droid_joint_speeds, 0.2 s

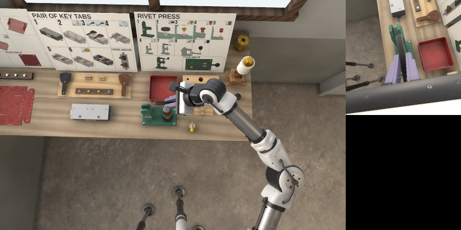R joints -34 98 -78 76 -61 73 -41, 298 635 254, -54 31 -78, 48 88 2, 12. Torso joints 600. Camera 230 450 1066, 8 16 -98, 89 -45 -1

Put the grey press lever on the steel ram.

[-0.19, 0.04, -0.06, 0.10, -0.07, -0.17, 0.26, 1.00, 0.000]
